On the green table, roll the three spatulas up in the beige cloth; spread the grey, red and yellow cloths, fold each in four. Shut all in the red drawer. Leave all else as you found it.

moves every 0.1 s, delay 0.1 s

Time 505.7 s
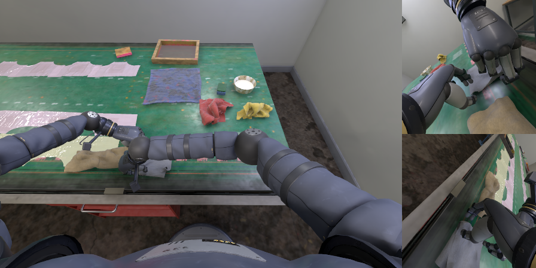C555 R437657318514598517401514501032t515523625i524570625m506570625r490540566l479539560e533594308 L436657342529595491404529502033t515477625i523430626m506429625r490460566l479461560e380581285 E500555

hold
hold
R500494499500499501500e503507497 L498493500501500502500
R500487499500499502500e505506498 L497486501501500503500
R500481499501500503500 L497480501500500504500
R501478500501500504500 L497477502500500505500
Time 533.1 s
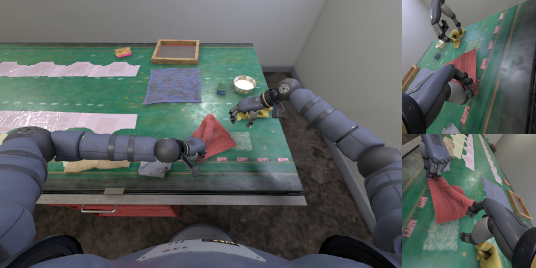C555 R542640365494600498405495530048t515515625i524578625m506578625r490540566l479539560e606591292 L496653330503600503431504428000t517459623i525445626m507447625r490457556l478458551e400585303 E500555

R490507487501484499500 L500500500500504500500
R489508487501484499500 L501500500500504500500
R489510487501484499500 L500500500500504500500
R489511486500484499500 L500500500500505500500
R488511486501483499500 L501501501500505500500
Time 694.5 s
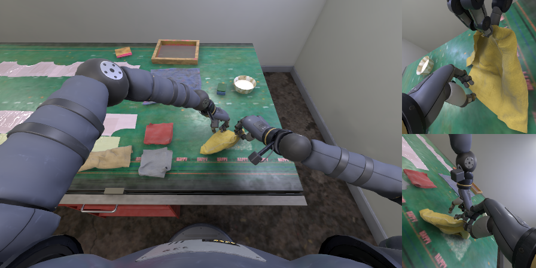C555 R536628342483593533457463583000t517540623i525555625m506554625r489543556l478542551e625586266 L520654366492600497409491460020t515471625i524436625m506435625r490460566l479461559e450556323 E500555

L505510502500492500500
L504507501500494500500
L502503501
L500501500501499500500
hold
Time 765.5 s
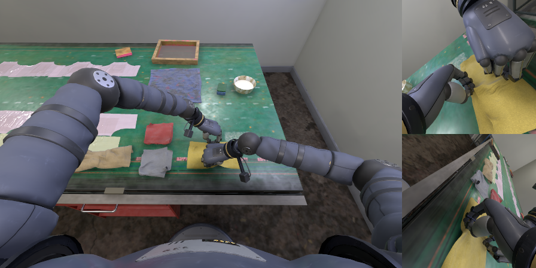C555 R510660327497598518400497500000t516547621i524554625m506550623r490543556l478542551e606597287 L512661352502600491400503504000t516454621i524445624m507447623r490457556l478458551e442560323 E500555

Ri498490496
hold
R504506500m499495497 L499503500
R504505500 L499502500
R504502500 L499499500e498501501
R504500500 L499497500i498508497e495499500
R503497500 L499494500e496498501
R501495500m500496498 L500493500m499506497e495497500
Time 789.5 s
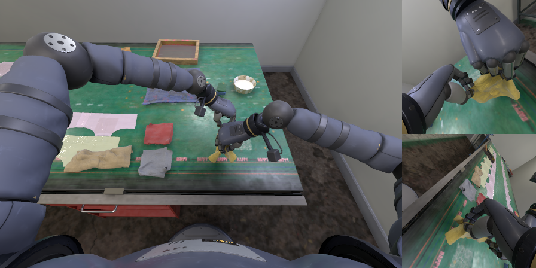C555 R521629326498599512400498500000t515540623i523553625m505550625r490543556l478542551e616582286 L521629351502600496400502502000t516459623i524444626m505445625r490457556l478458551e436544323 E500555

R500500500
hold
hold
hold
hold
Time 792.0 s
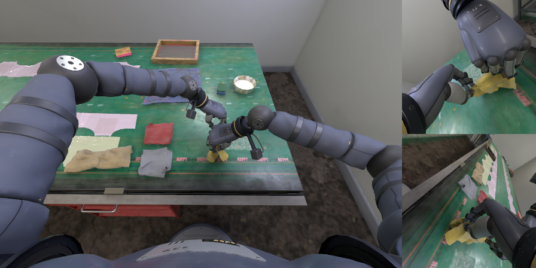C555 R513640333498599512400498500000t515540623i523553625m505550625r490543556l478542551e607588292 L513640359502600497400502502000t516459623i524444626m505445625r490457556l478458551e432554323 E500555

R488503503 L488503504
R488504503 L489504503
R488504502 L489504502
R488505501 L489504502
R489506501 L489505501
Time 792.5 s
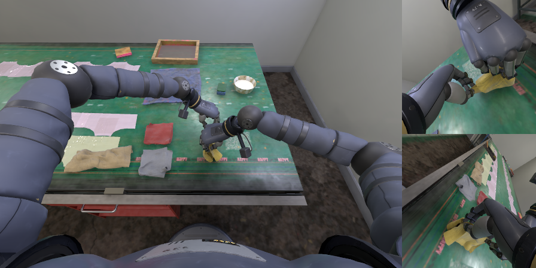C555 R507642334498599512400498500000t515540623i523553625m505550625r490543556l478542551e603591295 L507642361502600497400502502000t516459623i524444626m505445625r490457556l478458551e429556322 E500555

R489506501 L489506501
R490506501 L489507501
R489506500 L489507501
R489507501 L489507501
R489508501 L489507501
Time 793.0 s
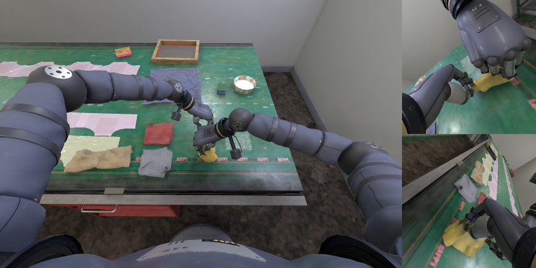C555 R501645335498599512400498500000t515540623i523553625m505550625r490543556l478542551e597593297 L501645361502600497400502502000t516459623i524444626m505445625r490457556l478458551e425558321 E500555

R490508500 L489508501
R490507500 L489508500
R490507500 L489507500
R489507499 L490507500
R489507500 L490507500
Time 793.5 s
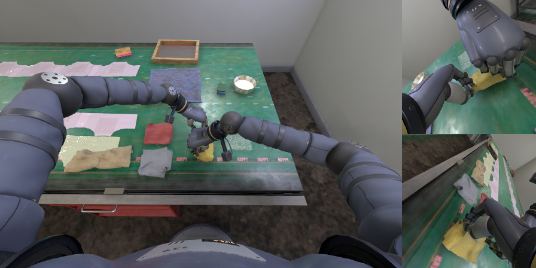C555 R495649335498599512400498500000t515540623i523553625m505550625r490543556l478542551e592596299 L495649362502600497400502502000t516459623i524444626m505445625r490457556l478458551e421561320 E500555

R489507500 L489507500
R489507500 L489506500
R489507500 L489506500
R489506499 L489507500
R490506500 L489507500
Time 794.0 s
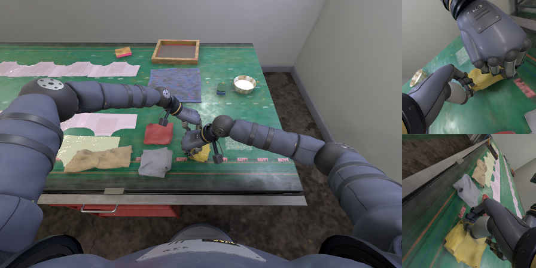C555 R489653336498599512400498500000t515540623i523553625m505550625r490543556l478542551e586599300 L489653362502600497400502502000t516459623i524444626m505445625r490457556l478458551e418564319 E500555

R489507500 L489506500
R490507500 L490506500
R491506499 L492506500
R494505500i498489495 L493504500
L496502500
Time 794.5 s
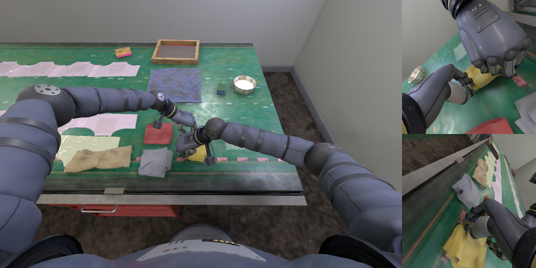C555 R484657336498599512400498500000t515540623i523553625m505551625r490543556l478542551e581601301 L484657362502600497400502502000t516459623i524444626m505445625r490457556l478458551e415567317 E500555

R499501499
hold
hold
Lr500500499
Rt502511496i499494497m501496496r500499501l500499501 Lt501490496i498506497m501504497r500501501l501501501
R499500500t501496500i501506500m502509499r500498504l501499502 Lt500504500i499495499m501494499r500501502l501502505
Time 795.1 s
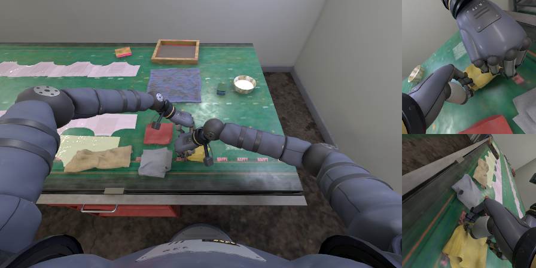C555 R483657336498599513400498500000t515540623i523553625m505551625r490543556l478542551e580601301 L483658362502600497400502502000t516459623i524444626m505445625r490457556l478458551e415567317 E500555

Rt500485501i501515500m501516499r500499506l501498507 Lt499516501i499487500m501486500r500503507
Rt500482502i500515500m501518501r500499505l500498505 Lt499518502i500486500m500486501r500502508
Rm500512501l500499503 Ll500500502
Rt500495500r500500502l500500502 Ll500500502
Rt500499500m500501500r500500502 Lt500501500i500499500r500500502
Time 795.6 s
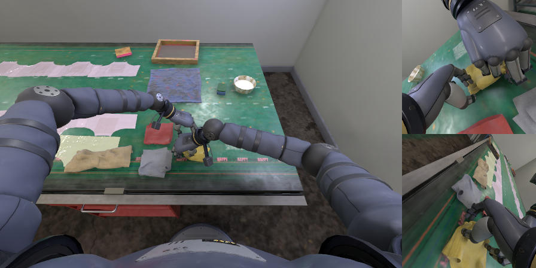C555 R482657335498599512400498500030t515524624i523569625m506570625r490541562l478539557e580602301 L483658362502600497400502502030t515476624i524430625m506430625r490460565l479460556e415567317 E500555

Rl500500502 Ll500500502
Rr500500502 L499499500
hold
R499499500r500499501 L499499500l501501501
Rr500499501
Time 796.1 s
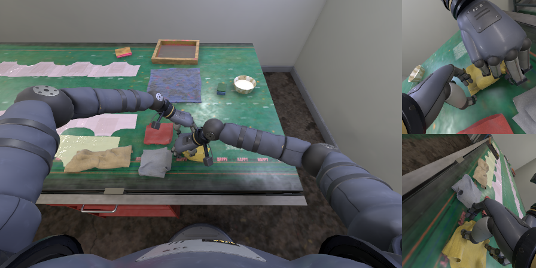C555 R482657335498599512400498500032t515523624i523570625m506571625r490541565l478540559e580602301 L482657362502600497400502502033t515477624i524429625m506429625r490460566l478460559e415567317 E500555

R499499500 L499499500
R499499500
L499499500
R499499500
L499500499
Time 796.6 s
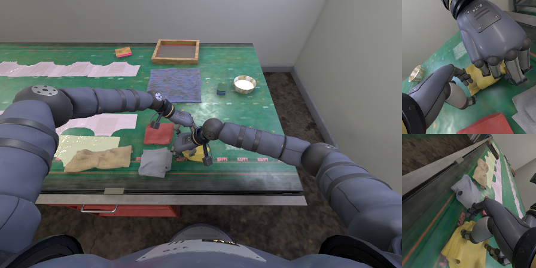C555 R482657336498599512400498500033t515523624i523570625m506571625r490540566l478540559e580601301 L482657362502600497400502502033t515477624i524429625m506429625r490460567l479461560e414567317 E500555

R499500499 L499500499
R499500499 L499499500
hold
L500500500
hold
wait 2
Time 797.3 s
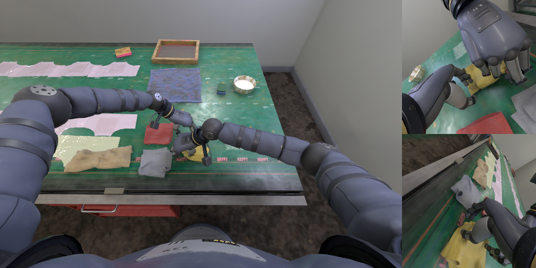C555 R481657335498599512400498500033t515523624i523570625m506571625r490540566l478540559e579601301 L481657362502600497400502502033t515477624i524429625m506429625r490460567l479461560e414566317 E500555

R499490500 L499491500
R497480500 L498483500
R497475500 L496478500
R499474500 L495477499
R502479499 L496481499
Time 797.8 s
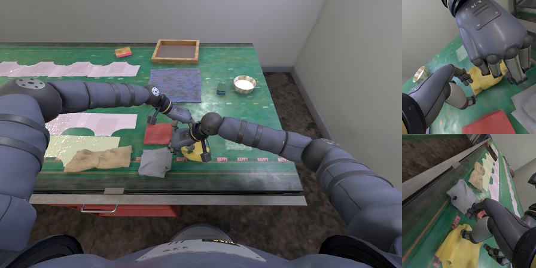C555 R480648335498599513400498500033t515523624i523570625m506571625r490540566l478540559e579599303 L480649362502600497400502502033t515477624i524429625m506429625r490460567l479461560e411562316 E500555

R506486499e507491504 L495488499
R512490498499501499500 L495492499500499501500
R517492497498502499500 L495493498
R522492496497502498500 L494493497500499500500
R527493494497502497500 L493494496500499500500
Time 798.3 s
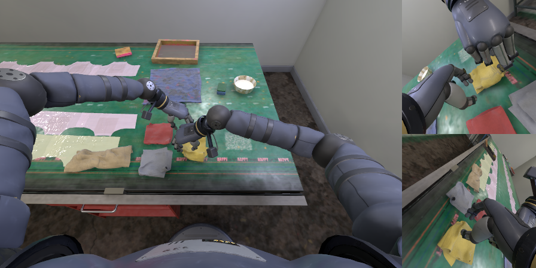C555 R487641334499599511400499502033t515523624i523570625m506571625r490540566l478540559e585595304 L477643361501600497400501501033t515477624i524429625m506429625r490460567l479461560e408556315 E500555

R533494493497502497500 L493495496501499500500
R538495492496503497500 L493496496501498501500
R543497492495503497500 L493497495501498501500
R546498491495503496500 L493498494501499501500
R540498492496503497500 L494499496501499501500
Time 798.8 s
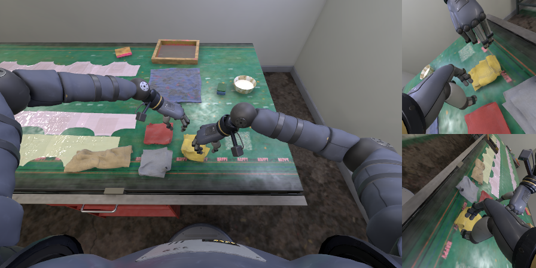C555 R508638330505600503400505507033t515523624i523570625m506571625r490540566l478540559e600590298 L473641359500600499400500498033t515477624i524429625m506429625r490460567l479461560e403552313 E500555

R531499494497502498500 L495499497501499500500
R517500497498501498500 L497500498500499500500
hold
hold
hold
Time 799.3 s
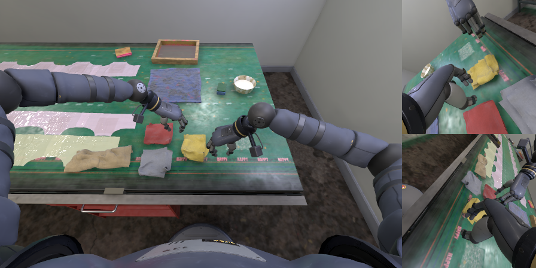C555 R519638327508600500401508509033t515523624i523570625m506571625r490540566l478540559e609587292 L472641358500600500400500497033t515477624i524429625m506429625r490460567l479461560e401551312 E500555

R502500499t500504500i501496500m500496500 L508500500t500502500i500498500m500498500
R505500498500501500500t500505500m500495500 L516501500500501500500
R507501497500502500500t500505500i500495500m500495500 L524502500500501499500
R508501497500502500500t500502500i500499500m500499500 L528503501500501499500
R508501497500502500500t500508498i499496499m500496498r500500498l501500499 L527506501
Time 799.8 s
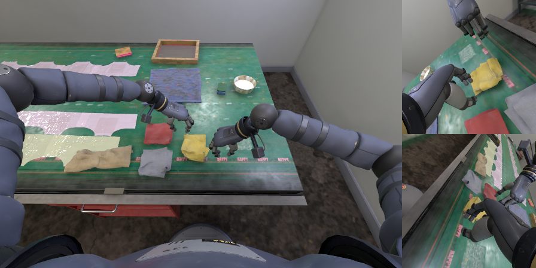C555 R521638327509600499401509511023t516528624i524565625m506566625r490540566l478540559e611586290 L479641358500600499400500498036t515478624i524427625m506427625r490460567l479461560e405552314 E500555

R508501497500502500500t500502500i500499500m500498500r499500500l501500501 L525507501501501499500
R507501497500502500500t500507498i499496499m500496499r500500498l501500499 L521508501
R507501498500502500500t499497501i500502501m500502501r500500501l500500501 L518509501500501499500
R507501499500502500500i500501501m500501501 L514510501
R507502499500502500500 L511511500
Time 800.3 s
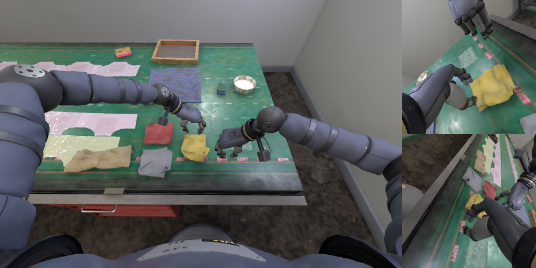C555 R525639325508600499401509515017t515532624i523564625m506564625r490540565l479539559e614586287 L492646358502600500400502500036t515478624i524427625m506427625r490460567l479461560e415556318 E500555

R507502499500503500500 L507512500
R507502499 L503513500
R506502499500502500500 L500517499
R505503500500503500500 L500520500
R504502500 L500518500
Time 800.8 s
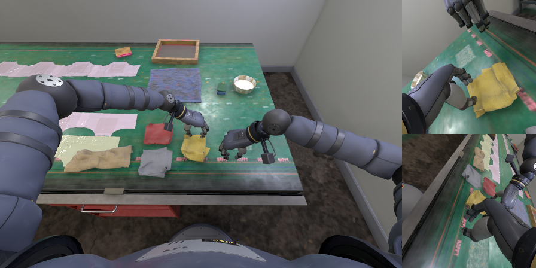C555 R529640325508600499402508520020t515529624i523564626m506564626r490540566l479540560e617585284 L494654358502600500400502500036t515478624i524427625m506427625r490460567l479461560e419562319 E500555

R503502500499501500500 L500514500
L500507500
hold
hold
L499500499
L499502500
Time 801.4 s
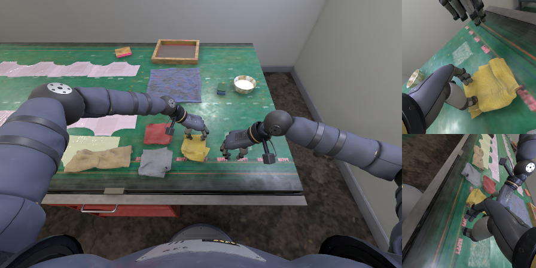C555 R530641325508600498403509521020t515529624i523564626m506564626r490540566l479540560e618585283 L494659358502600500400502500036t515478624i524427625m506427625r490460567l479461560e420567319 E500555

L500503500
L501503500500501500500
L500503500
hold
L500504500
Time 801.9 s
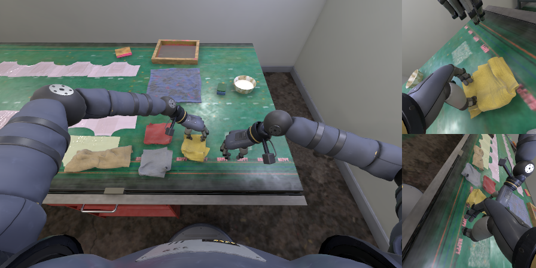C555 R530641325508600498403509521020t515529624i523564626m506564626r490540566l479540560e618585283 L494660359502600500400502501037t515479624i524428625m506428625r490460567l479461560e421568319 E500555

hold
Lt500499500
Li500500501
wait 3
L499505499t500491500i500506500m500508500
L497505499t500489500m500510500
L496505499t500495500i500507500m500505500
L496505500500500500500i500505499m500502500
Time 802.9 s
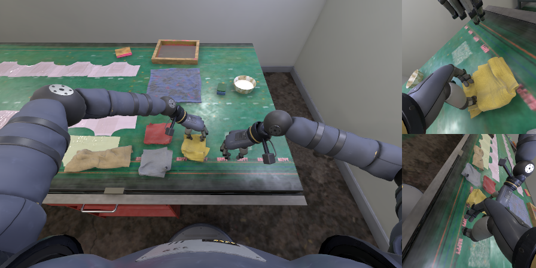C555 R530641325508600498403509521020t515529624i523564626m506564626r490540566l479540560e618585283 L493660359502600500400502501027t515476625i524432626m506435625r490460567l479461560e420567319 E500555

L497504500t501490498i499506499m500504499r500499498l500500499
L496504500t502482495i499509497m500508497r500500497l500500497
L496504499t502477493i499511497m499510496r500500497
L496504499i499509497m499508497r500500497l501500497
L496503500t501492498r500500497
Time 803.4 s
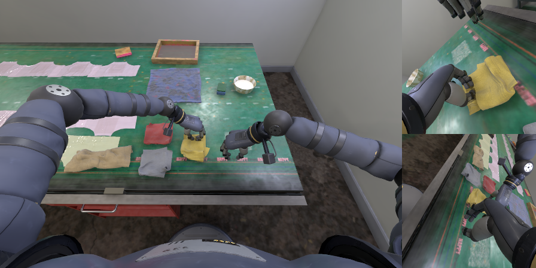C555 R530641325508600498403509521020t515529624i523564626m506564626r490540566l479540560e617585283 L492660359502600500400502500003t516459621i523441624m506443623r490460564l479461557e419568318 E500555

Lt500497500i499504500m500502500r500500497l501499498
R500500500 Lt500499500i500503500r500500497l500500498
Lt500502501m500501500r500500497l500500498
Lt499503502i500502500m500501501l500500498
L498504499t500499500i499503499m500502500r499499498l500499499
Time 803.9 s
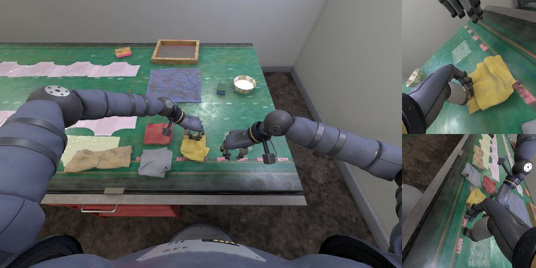C555 R530641325508600498403509521020t515529624i523564626m506564626r490540566l479540560e618585283 L492660359502600500400502501000t516458621i523443624m506444623r491460559l479461553e419568318 E500555

L496504499t501491497i499507498m500506498l500499499
Lt501487495i499509497m500507497l500499499
L496505499r500499499l500499499
L496505499m500507497
L495505499t501487495r500499499l500499499
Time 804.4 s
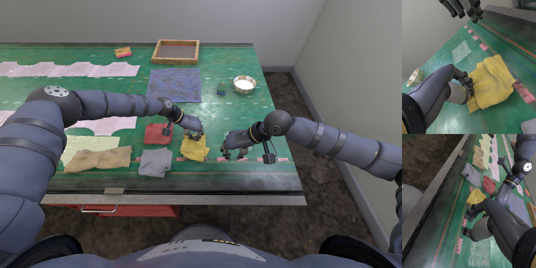C555 R530641325508600498403509521020t515529624i523564626m506564626r490540566l479540560e617585283 L491660359502600500400502500000t516457622i524445624m506446624r490459557l478459552e418568318 E500555

L495505499r500499499
Li498509498
L496506499i498509497r500499499
Lm499508497r500499499
Lt501486494i498510496
L496506499m499508496
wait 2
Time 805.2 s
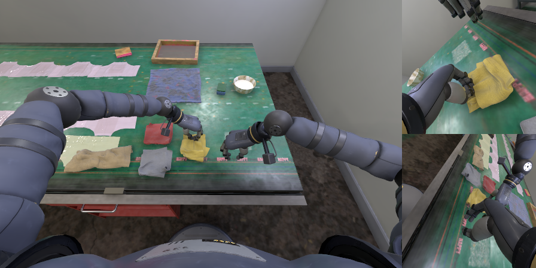C555 R530641325508600498403509521020t515529624i523564626m506564626r490540566l479540560e617585283 L491660359503600500400503500000t517457622i524445625m506447624r490457556l478458551e418568318 E500555

L498501500
L497502499
L497500499i498509497
L497497498
L498495499
L499494499t501485494m500508496
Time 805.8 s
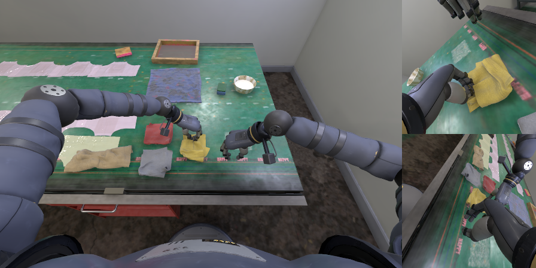C555 R530641325508600498403509521020t515529624i523564626m506564626r490540566l479540560e618585283 L490659358502600500400502501000t516457622i524446625m506447624r490457556l478458551e417566318 E500555

L500493499i498509496
L500493499
L500493499
L499494499
L499494499
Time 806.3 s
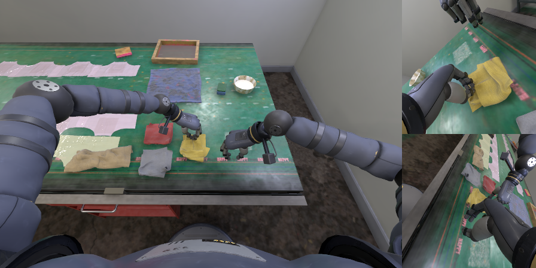C555 R530641325508600498403509521020t515529624i523564626m506564626r490540566l479540560e618585283 L489656358502600500400502501000t517457622i524446625m507447624r490457556l478458551e416564318 E500555

L499494499
L499494499
L500494499
L500495499
L500496500
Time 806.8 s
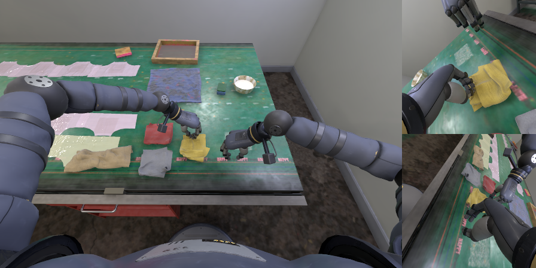C555 R530641325508600498403509521020t515529624i523564626m506564626r490540566l479540560e618585283 L489653357502600500400502501000t517457622i524446625m507447624r490457556l478458551e415561318 E500555

hold
L500499500
hold
hold
R498501502 L498496499500499500500
R496502505501499500500 L497492499
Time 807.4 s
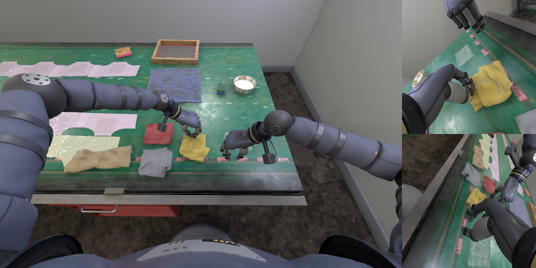C555 R530641325508600498403509521020t515529624i523564626m506564626r490540566l479540560e618585283 L489651357502600500400502500000t517457622i524446625m507447624r490457556l478458551e414560318 E500555

R495503507 L495488498500498500500
R493503508500499499500 L494486498
R492504509500498499500 L493485498500498500500
R492504510 L493487496500497500500
R492505510 L493487496500497500500
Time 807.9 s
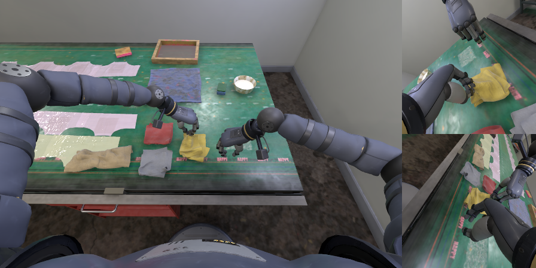C555 R526643329509600498402509518020t515529624i523564626m506564626r490540566l479540560e614587286 L486644356502600500400502496000t517457622i524446625m507447624r490457556l478458551e410554317 E500555

R491505509 L493488496499497500500
R491505509 L493490496
R491506509 L493491496500498499500
R490506509 L493491495500497499500
R490506509 L493491494500497499500
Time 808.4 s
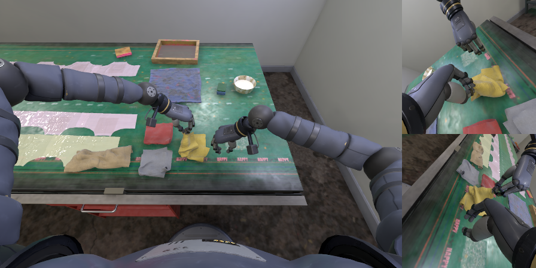C555 R521646335509600498402509518020t515529624i523564626m506564626r490540566l479540560e607590291 L482638354503600500400503491000t517457622i524446625m507447624r490457556l478458551e404547314 E500555

R491507509 L493492494500497499500
R490507509 L492492493500497499500
R489508509 L492493493500497498500
R489508508 L492494493500497498500
R491507507 L493496494500497498500
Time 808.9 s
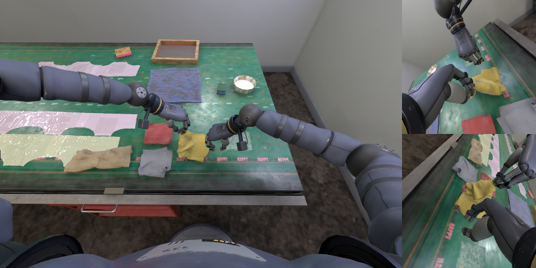C555 R516650340509600498402509519020t515529624i523564626m506564626r490540566l479540560e602592295 L478634350505600500401505486000t517457622i524446625m507447624r490457556l478458551e399543311 E500555

R494505505 L495497496
R497502502 L498498497
L500499499
R500500500
R500500500500499500500
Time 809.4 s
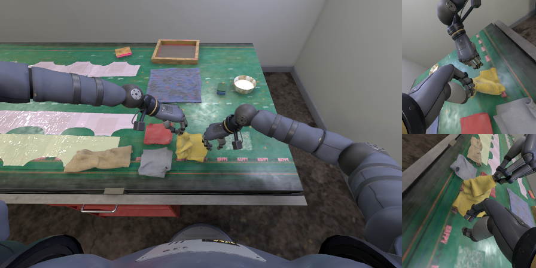C555 R513652342509600499402509519020t515529624i523564626m506564626r490540566l479540560e598594296 L476633349507600501402507484000t517457622i524446625m507447624r490457556l478458551e396542308 E500555

hold
hold
R498502500
R497505500
R496508500
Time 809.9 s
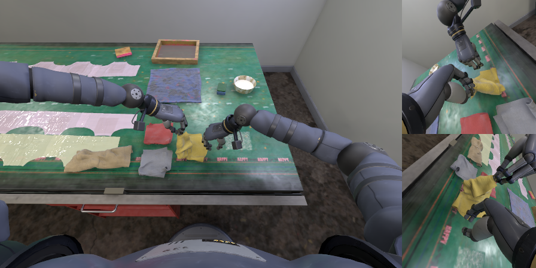C555 R513653342509600499402509518020t515529624i523564626m506564626r490540566l479540560e598594297 L476633349507600501402507484000t517457622i524446625m507447624r490457556l478458551e396542308 E500555

R495509501500500501500
R494510502
R495510502
R496508501
R496506500
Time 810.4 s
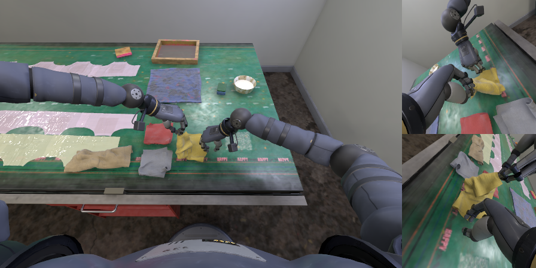C555 R510658343508600498402509518020t515529624i523564626m506564626r490540566l479540560e595596297 L476633349507600501402507484000t517457622i524446625m507447624r490457556l478458551e396542308 E500555

R498503500
hold
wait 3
R500501500
R500502500
R500502500
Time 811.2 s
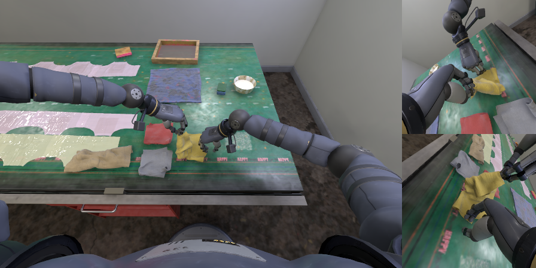C555 R510659343508600499402508518020t515529624i523564626m506564626r490540566l479540560e594597297 L476633349507600501402507484000t517457622i524446625m507447624r490457556l478458551e396542308 E500555

R500502500
hold
Ri500500499
R501502500m500501500
hold
Ri501500500m500501500
Rm500501500
hold
Rm500501500
hold
R503502501i500500501
R505503502
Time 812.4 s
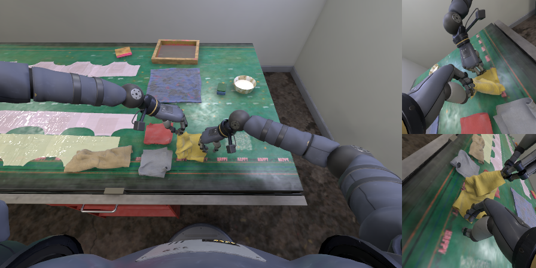C555 R509660343508600499402508518020t515529624i524564625m506564625r490540566l479540560e594597297 L476633349507600501402507484000t517457622i524446625m507447624r490457556l478458551e396542308 E500555

R508503504
R511503507i499499500
R512503509i498498499
R512503508i498497499
R512503508i498497499
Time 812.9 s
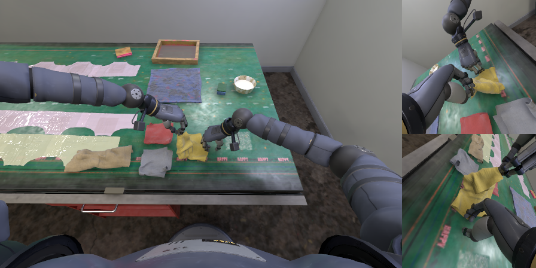C555 R513659345508600499402508517022t515529624i525567626m506565625r490540566l479540560e595597297 L476633349507600501402507484000t517457622i524446625m507447624r490457556l478458551e396542309 E500555

R512502507i499496499
R511502507
R511502507
R511501507
R511502507i499497500
